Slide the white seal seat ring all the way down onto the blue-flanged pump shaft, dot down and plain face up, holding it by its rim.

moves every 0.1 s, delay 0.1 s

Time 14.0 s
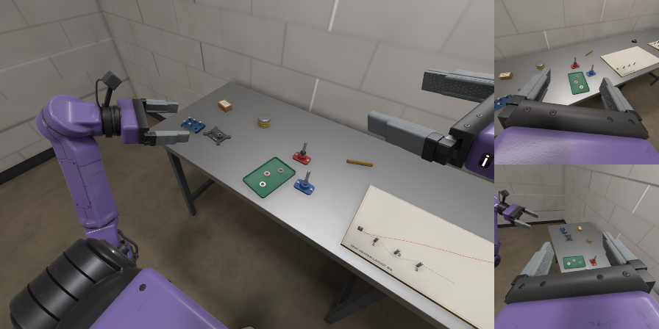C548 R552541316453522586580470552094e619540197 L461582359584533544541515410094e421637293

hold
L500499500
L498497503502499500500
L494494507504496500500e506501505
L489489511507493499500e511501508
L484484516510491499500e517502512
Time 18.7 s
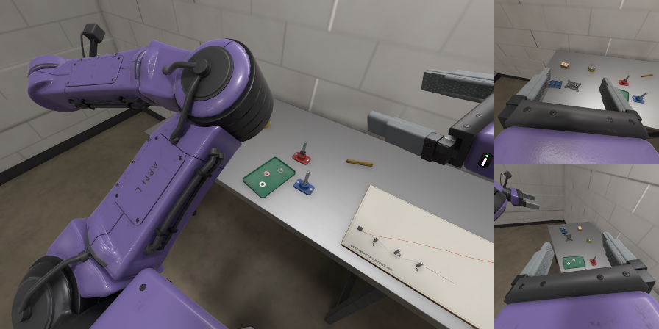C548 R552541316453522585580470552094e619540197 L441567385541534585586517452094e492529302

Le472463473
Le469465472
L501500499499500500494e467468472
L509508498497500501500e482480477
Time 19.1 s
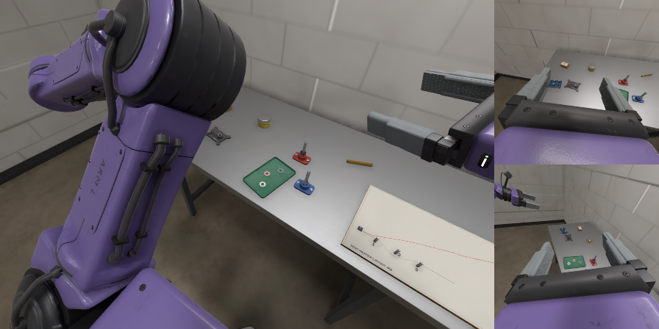C548 R552541316453522585580470552094e619540197 L441567385541534585586517452094e482516293

L520520495493500503500e505496485
L523523496493500503500e510500488
Le497494487
L507506499498500501500e480485484
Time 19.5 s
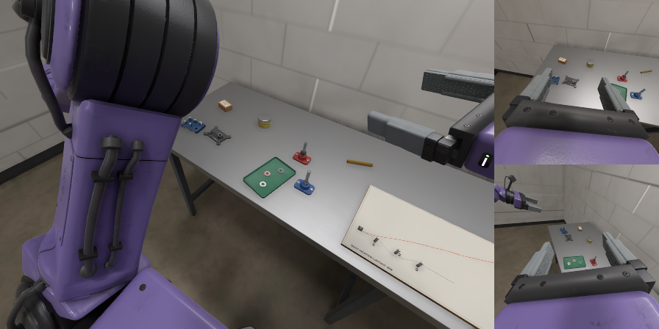C548 R552541316453522586580470552094e619540197 L447572384540541582585516451088e482514288

L500501499e470482482
L505506497497500501494e477486484
L521521495492499502500e500497489
L532531494490499504500e511502491
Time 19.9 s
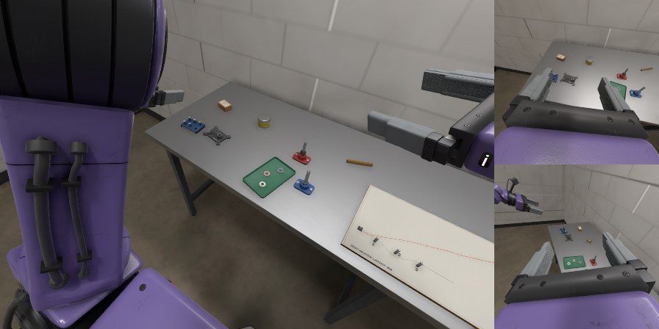C548 R552541316453522585580470552094e620540197 L449574384539543581585516451082e476509283

L527525496492499503500e503499492
L514513498e487494492
L507508498497500501494e484492493
L517520495493500502500e502500496
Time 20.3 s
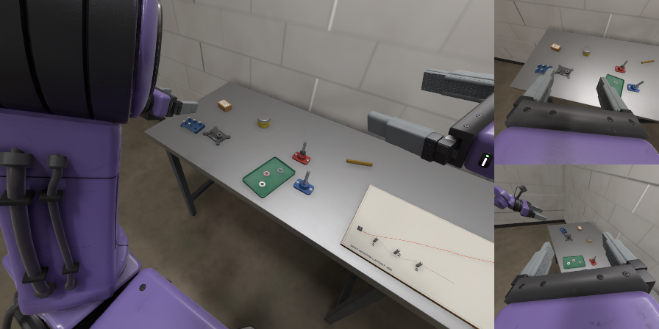C548 R552541316453522585580470552094e618540197 L456582383537551578586514450076e473509280

L534535493488499504495e517506499
L548546491485499506500e526511501
L553549491484499507494e517507502
L551550489484499506500e504503506
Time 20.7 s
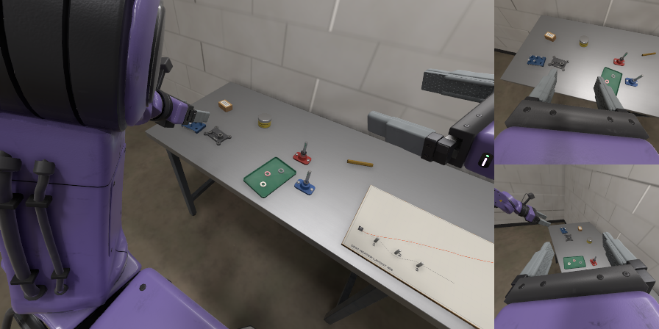C548 R552541316453522586580470552094e619540197 L468593381533562571585512449065e480511280

L548549489484499506495e497501511
L547548489484499505500e496503517
L548549490484499506494e503508522
L549550491484499506500e510513526
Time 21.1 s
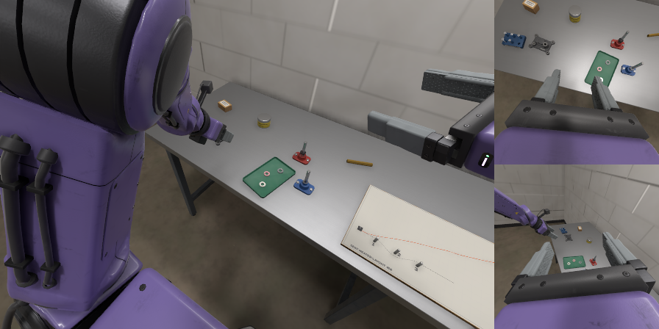C548 R552541316453522586580470552094e620540197 L486610378528577558586508449054e480512286

L548551492484499506495e520520527
L545552494485498505500e530528527
L541555495485498505500e536536526
L537558496484498505500e535541528
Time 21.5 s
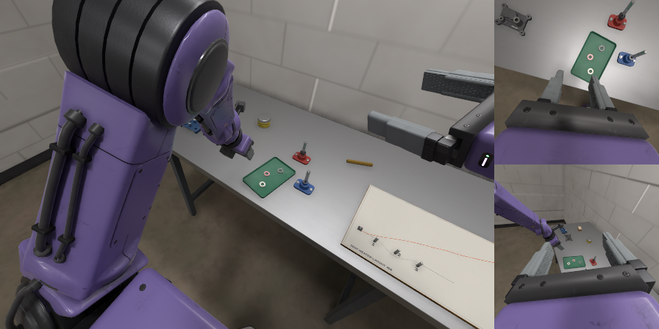C548 R552541316453522586580470552094e619540197 L501628375521588543586504449049e489521295

L533559498484498505500e529544529
L526554500486499505500e520541529
L518547502489499504500e514537525
L511536503
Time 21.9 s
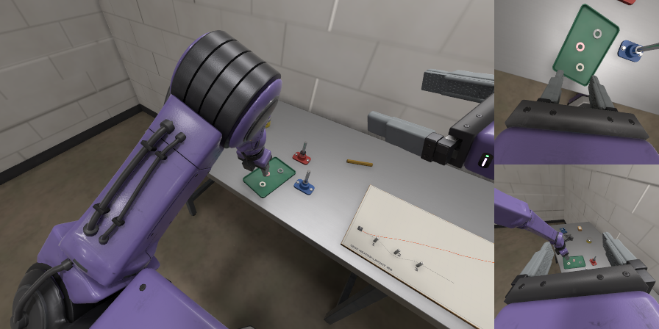C548 R552541316453522586580470552094e619540197 L512648375514595526586501450049e497536304

L506526503
L503517503
L502511502
L501506501500500500500
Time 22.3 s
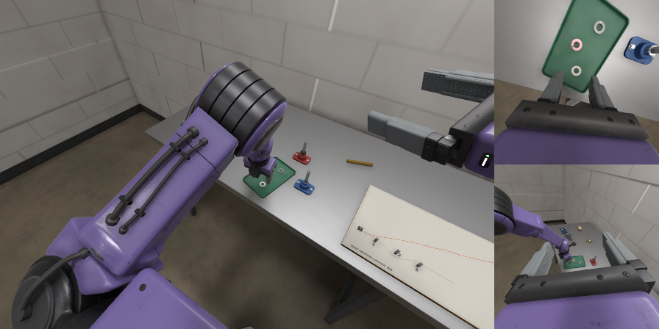C548 R552541316453522586580470552094e619540197 L515657376513597523587500450049e499542308

L501503501
hold
hold
L500500500
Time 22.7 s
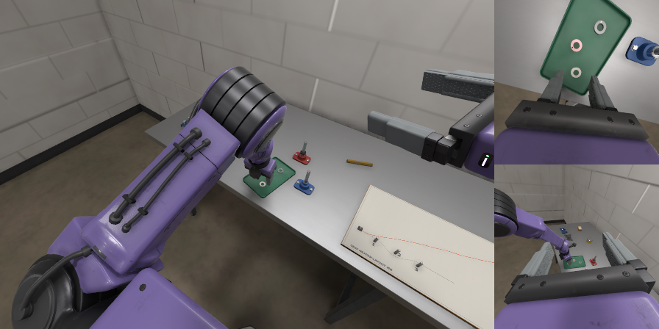C548 R552541316453522586580470552094e619540197 L515658376513597522587500450049e499542309

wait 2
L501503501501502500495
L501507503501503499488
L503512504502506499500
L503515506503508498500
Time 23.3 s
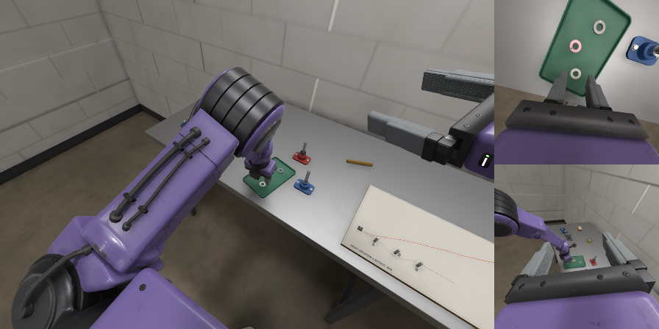C548 R552541316453522586580470552094e619540197 L515660377514596523585500447037e498543311

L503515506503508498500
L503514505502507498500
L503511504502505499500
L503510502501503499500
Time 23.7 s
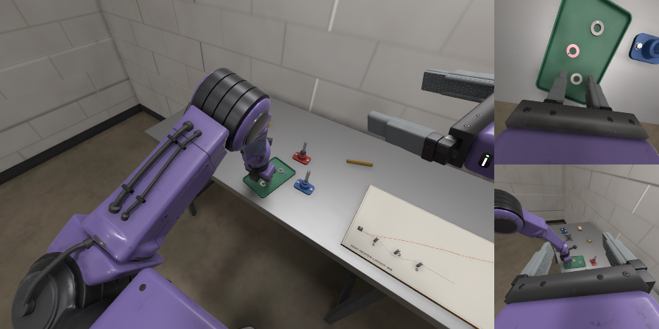C548 R552541316453522586580470552094e619540197 L517665379518595524580500440037e494546316

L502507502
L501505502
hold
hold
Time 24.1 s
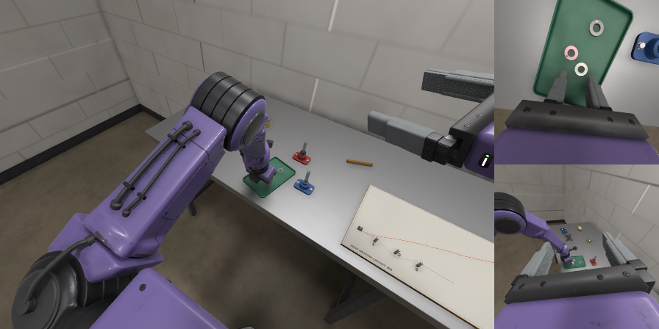C548 R552541316453522586580470552094e619540197 L517667379519595525579500439037e494548317

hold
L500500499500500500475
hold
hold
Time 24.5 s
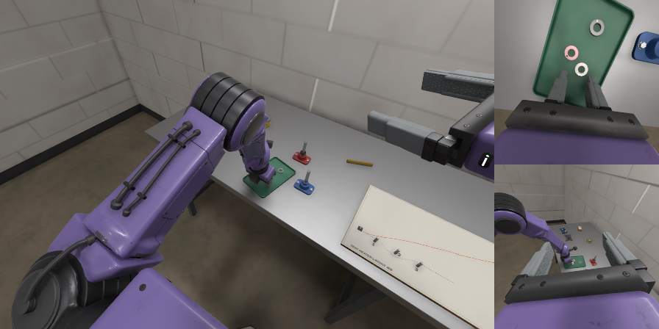C548 R552541316453522586580470552094e619540197 L517667379519595525579500439012e494548317

hold
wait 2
L500496500500499500513
L500492501500498500524
L503490503500495500500
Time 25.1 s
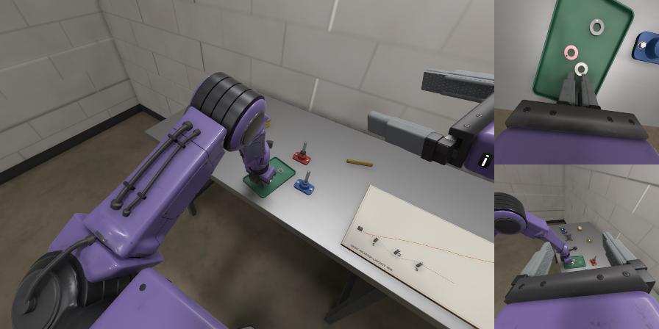C548 R552541316453522586580470552094e619540197 L517667379519595525580500440036e494547317

L506491506501493500500
L509494509501491500500
L511497510501491500500
L510501509501491499500
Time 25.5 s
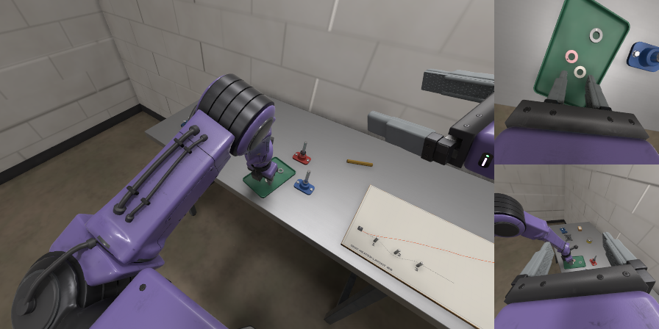C548 R552541316453522586580470552094e619540197 L519664382517595527585500447036e499549313

L508504508501493499500
L505506506501495499500
L503508504
L503507503500499500500
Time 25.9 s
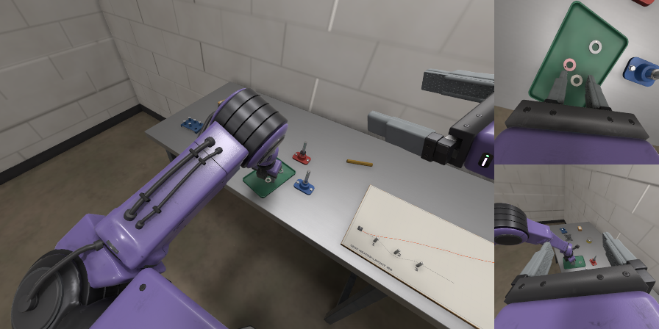C548 R552541316453522586580470552094e619540197 L522665384516594529588500453036e502552312

hold
L501502501
hold
hold
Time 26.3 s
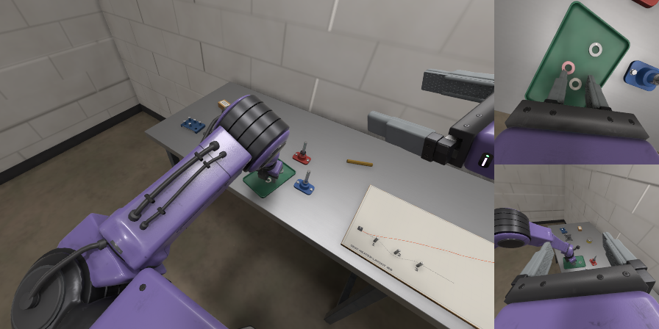C548 R552541316453522586580470552094e619540197 L522667385515595529589500454036e502554313

L499500500500500500476
hold
L500500500
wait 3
L501495500
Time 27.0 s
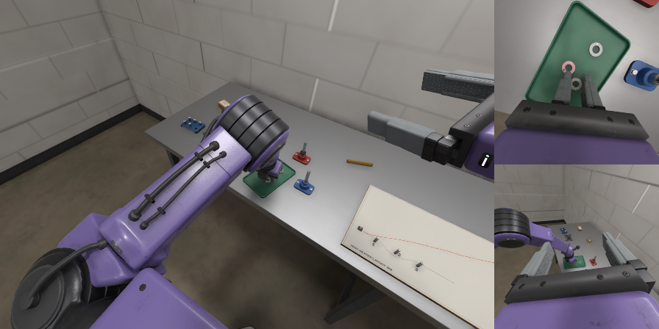C548 R552541316453522586580470552094e619540197 L522667385515595529589500454023e502554313

L502489499500501500500
L504481499500504500500
L506475498500509500500
L509467497500515500500e489475497
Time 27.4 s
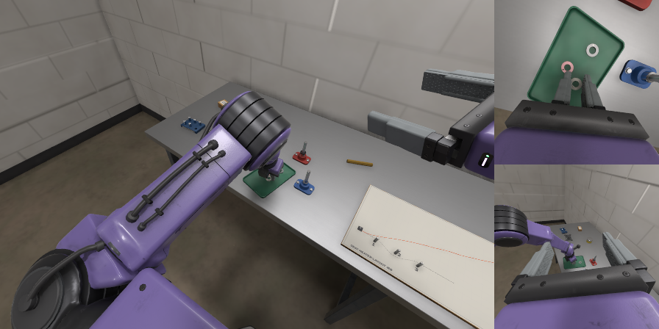C548 R552541316453522586580470552094e619540197 L523662384516594528587500450023e502550311

L511461496500520500500
L514457495500523500500
L517457494500524500500
L523460492499524500500
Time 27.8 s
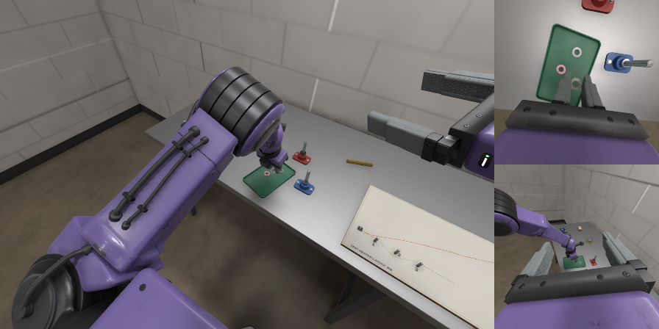C548 R552541316453522585580470552094e619540197 L528648383523594524572501430023e497541309

L529465490499524500500
L535474488499523500500
L539483487500523500500
L539492487500521500500
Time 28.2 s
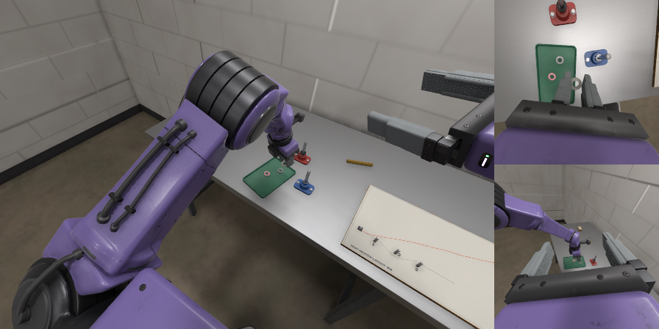C548 R552541316453522586580470552094e619540197 L539638379528595516550500413023e497537307

L536499488500518499500
L530503490500513499500
L525506493500509499500
L518507496
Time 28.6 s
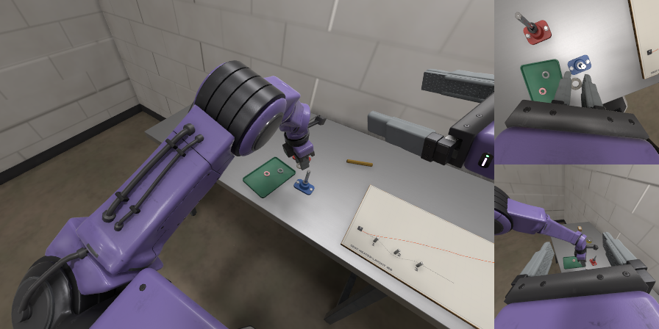C548 R552541316453522586580470552094e619540197 L550638375531594511533500406023e499541307

L513508497
L508506499
L504505499
L502502500500500500500
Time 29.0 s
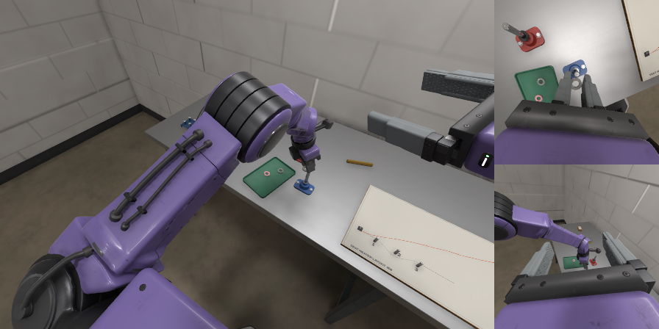C548 R552541316453522586580470552094e619540197 L553641375531594511532500405023e501544308

hold
hold
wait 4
L500501501
L502502501
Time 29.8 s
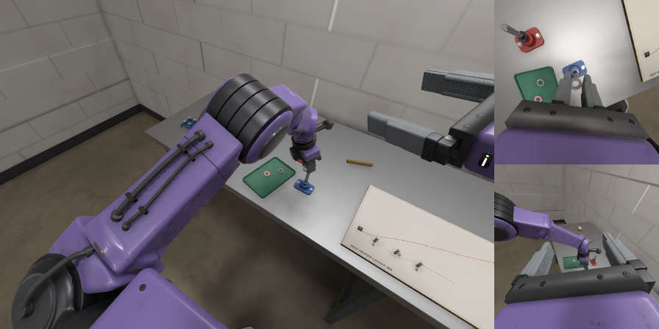C548 R552541316453522586580470552094e619540197 L554641375531594510532500405023e501544308

L504503502
L506503502
L506503502
L506502502
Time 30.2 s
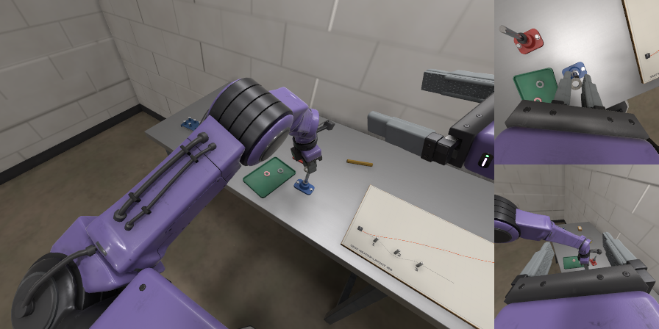C548 R552541316453522586580470552094e619540197 L555642375531595510532500405023e502546308

L505503501
L504503501
L502504500
L501504500
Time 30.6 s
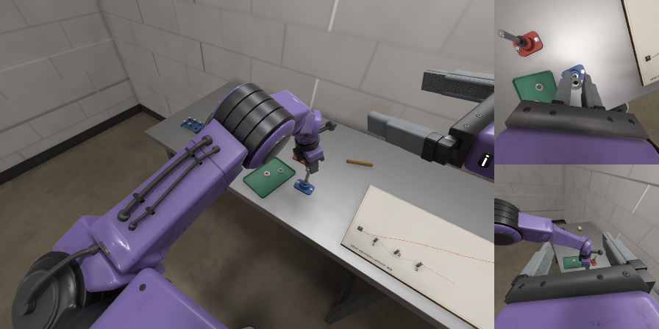C548 R552541316453522586580470552094e619540197 L557643376531595510532500405023e502548309

L501504500
L501504500
L500505500
L500506500e498502503
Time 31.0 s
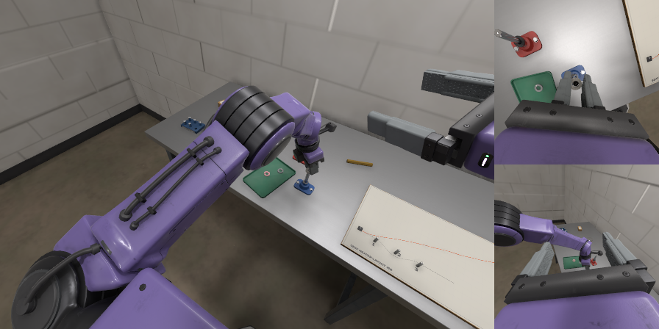C548 R552541316453522586580470552094e619540197 L557645376531595510532500405023e503549309

L500507500e498503505
L500507500
L499507500
L499507500
